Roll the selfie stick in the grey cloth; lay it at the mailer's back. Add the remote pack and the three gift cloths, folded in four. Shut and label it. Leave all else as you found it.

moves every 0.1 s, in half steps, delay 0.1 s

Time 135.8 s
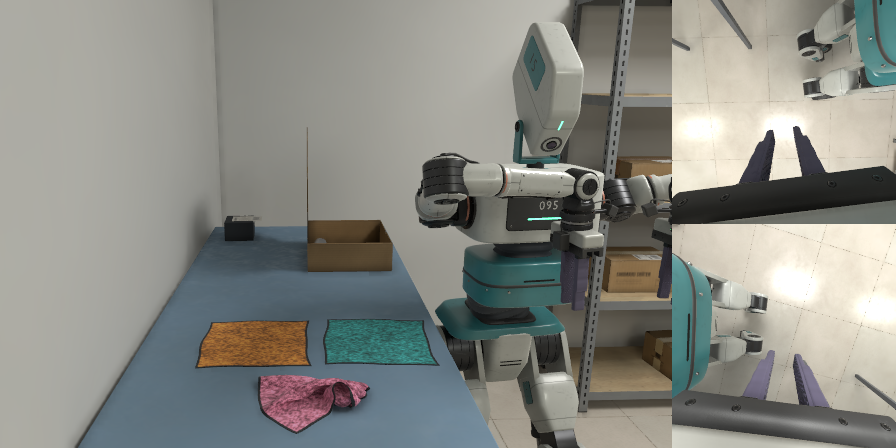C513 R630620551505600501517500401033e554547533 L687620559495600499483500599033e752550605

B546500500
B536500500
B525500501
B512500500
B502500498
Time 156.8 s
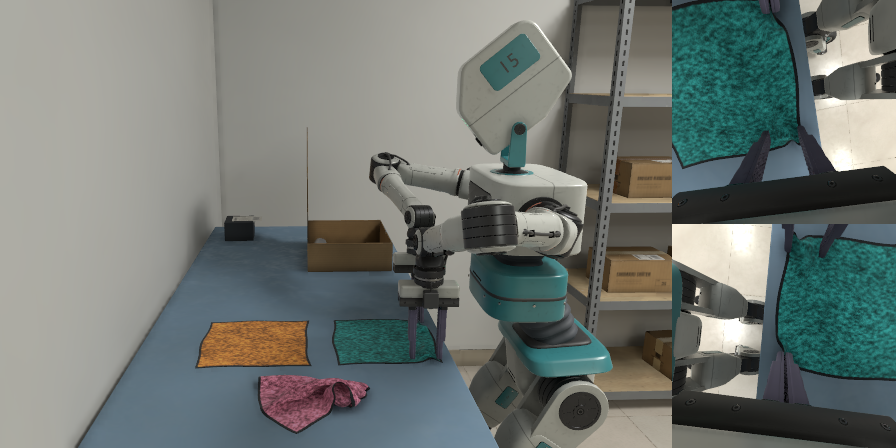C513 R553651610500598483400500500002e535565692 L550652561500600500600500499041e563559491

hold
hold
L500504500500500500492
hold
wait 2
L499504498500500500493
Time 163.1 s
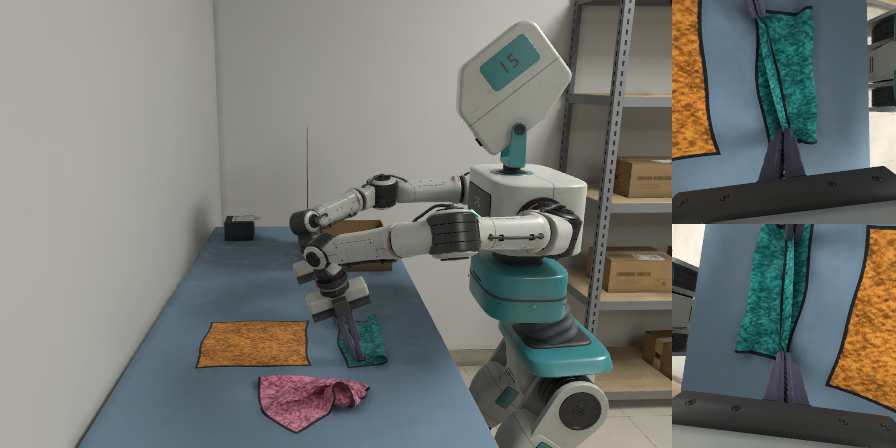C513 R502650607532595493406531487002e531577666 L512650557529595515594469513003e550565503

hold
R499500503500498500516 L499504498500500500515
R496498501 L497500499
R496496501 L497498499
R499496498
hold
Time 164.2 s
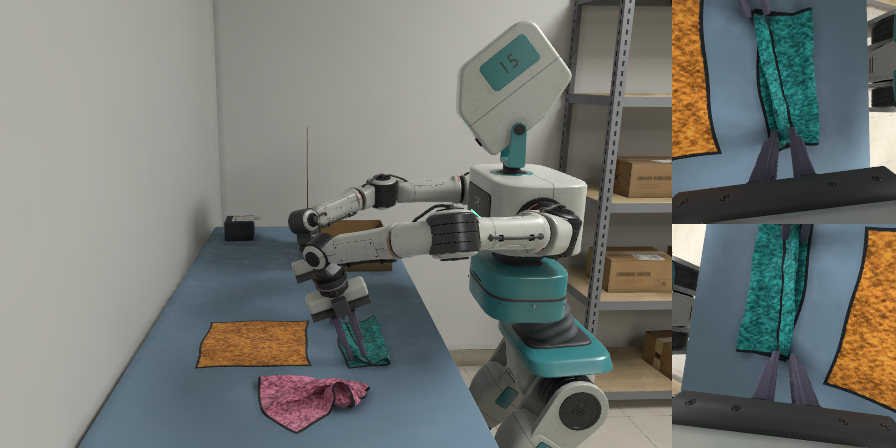C513 R501650607532595494406531487018e532577665 L512650557529595515594469513018e550565503

R489490500501500502503 L489488500499500503504
R487482499500500504500 L487482500500500504500
R489474500500500504506 L489474500500500504506
R494464502501500508500 L493464498496500508500
R503458503500500511503 L500458496495502510510
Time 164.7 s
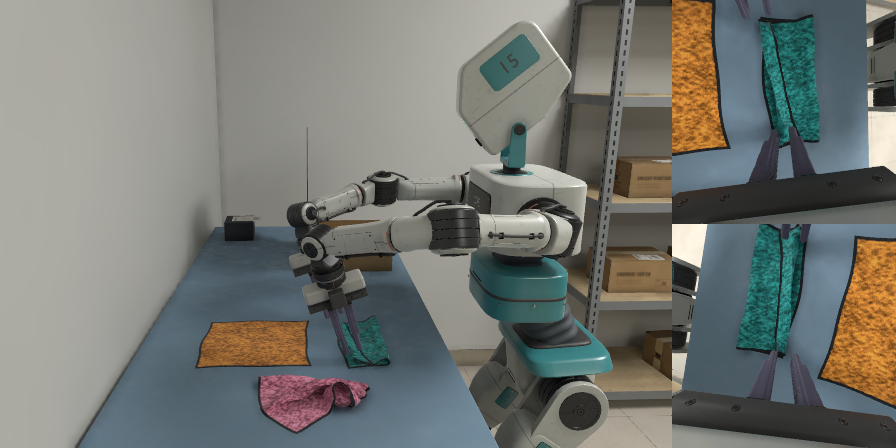C513 R498644607528596494405527486024e532573666 L509643557525596514595473513024e551562503

R517452505500500513500e503456542 L507450491496502512500
R525446506501500515504e507446547 L513446489494500513503
R532442507501500515500e508450546 L517444487495500515500
R537444508501500515506 L517444487495500515506
R540446504500500517500 L519446489495500517500
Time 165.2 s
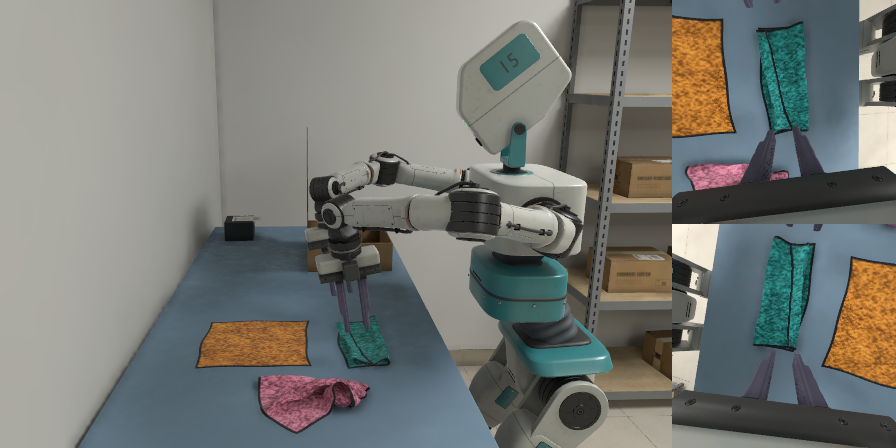C513 R506629609513599495402513487037e533560678 L512628554511599509598487514037e559553497

R542450504501500519503 L519450489494500517503
R536460506501500515500 L516460490495500515500e532476484
R527472505499498509500 L511472494497500510500
R513486501500498504500 L506486498500500504500
R504496500
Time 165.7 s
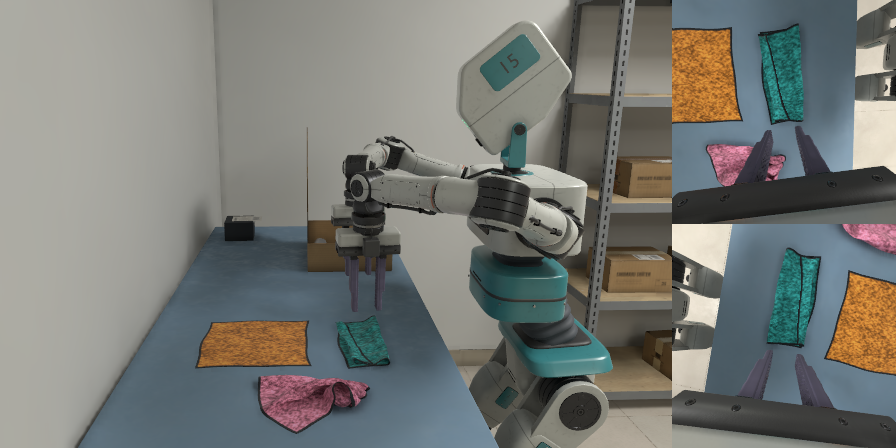C513 R514619610500600494401500486040e537552685 L516619552499600505599500514040e567549492

hold
L500502500
R500502500502502499516 L502502499497500499496
R500500500506506500500 L501500497493500498500
R499500503509508501500 L499500496491498499494
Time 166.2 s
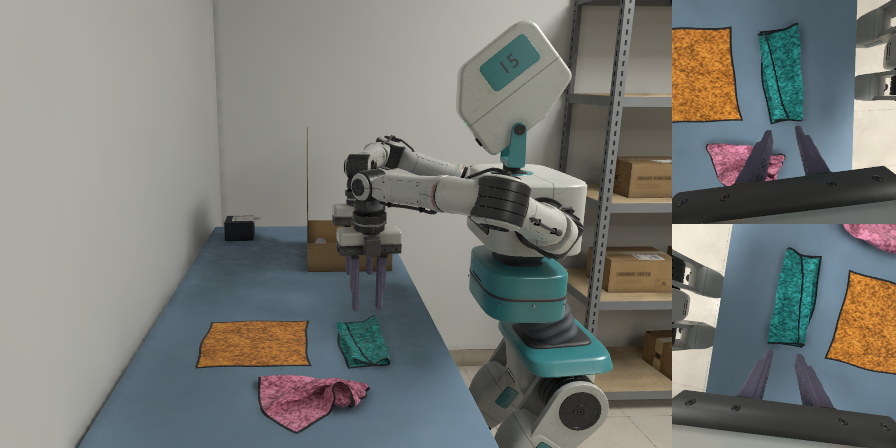C513 R514619610501600497401500488040e537551684 L516619551500600503599500514036e566548493

R499500503507506502500 L499500498493482498500
L500500500497462499500
L500500500500438500500
L500500500500418500500e503486503
L500500500500408500500
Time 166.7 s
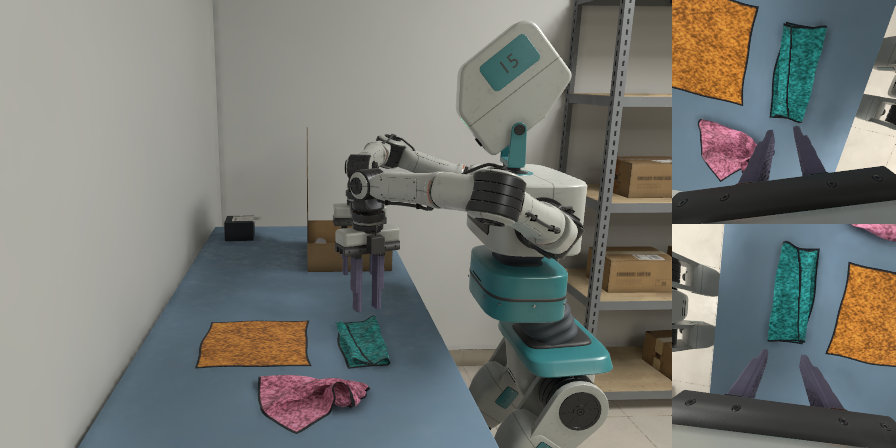C513 R514619610500600500400500491056e537550682 L516619551500600500583500556034e565546495

L500500500500402500500
R500500500 L500500500500400500500e505484507
L500500500498400501500
L501500502500402500500
L500500500500402500500e505482507
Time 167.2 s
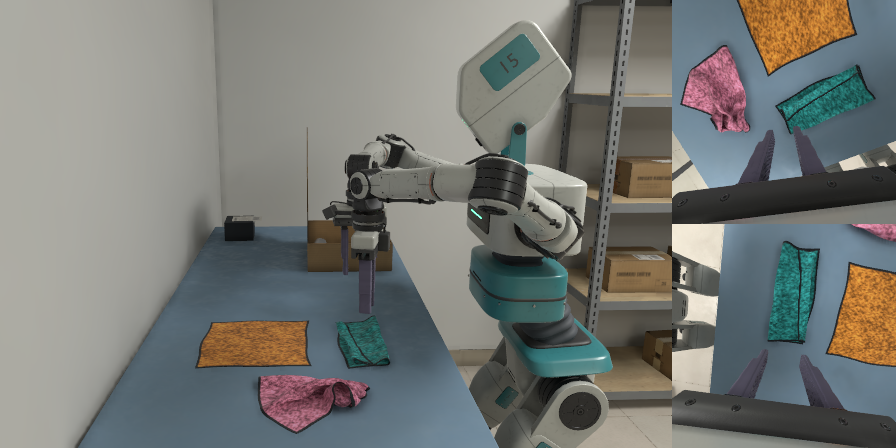C513 R514619610500600500400500491056e537550682 L516619551500600500502500600034e566542496

L499500498500400500500
L500498500500400500500e503492503
L502500499500400500500e500502500
L500500500500400500500
L500500500500404500500
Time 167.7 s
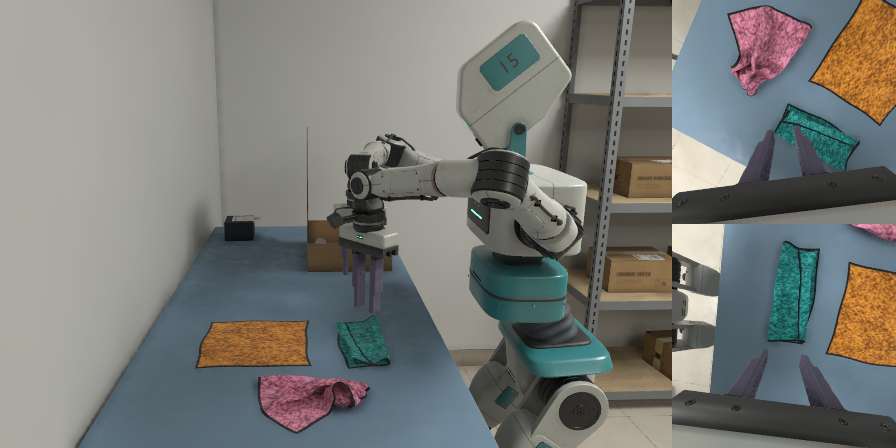C513 R514619610500600500400500491056e537550682 L516619551500600500419500559034e567539497

L500500500498410501500e498502501
L500500500500424500500
L500500500500438500500
L500500500500458500500
L500500500500476500500
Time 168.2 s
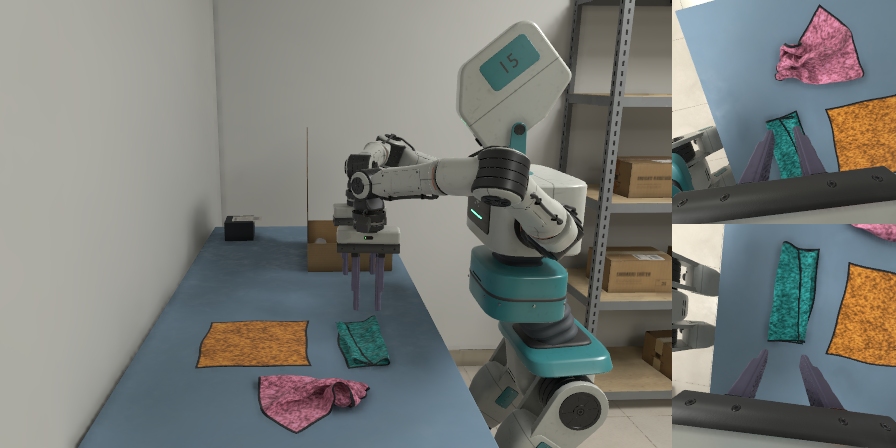C513 R514619610500600500400500491056e537550682 L516619551500600500400500497034e567539497

L500500500
L500500500500498500500
hold
hold
R506522493 L509520507
R514546486 L518544515
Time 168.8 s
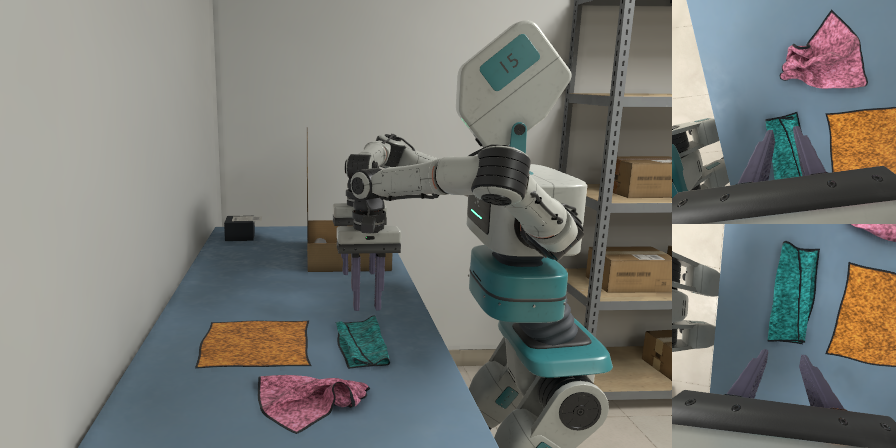C513 R515621610500600500400500491056e536551682 L517621552500600500400500493034e567539497

R520566478 L526566518
R523576475500502500500 L532578522
R521576475 L531576521
R516568481 L524568519
R512556487500502500500 L516556513
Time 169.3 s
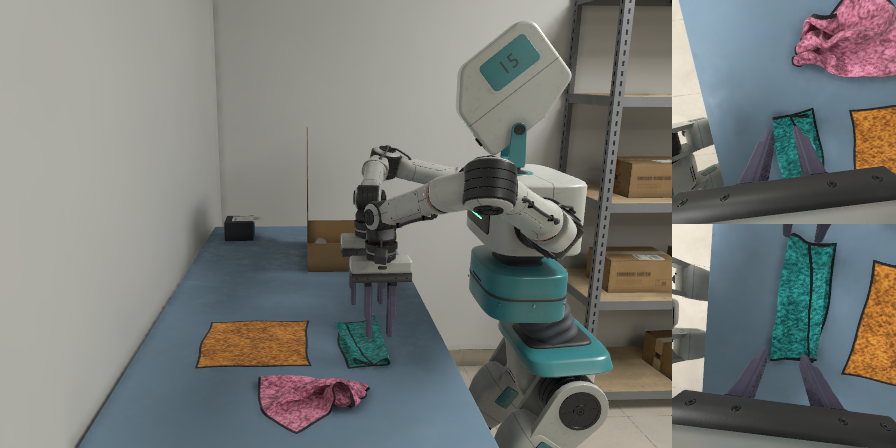C513 R520640604500600500400500491056e533560676 L524640557500600500400500493034e562544499

R507546491e496516489 L511546507e483530500
R503536497 L506536504e487532494
R502528499 L501530502e490522497
R500522500 L500522500e494514500
R500518500 L499516498e495516498
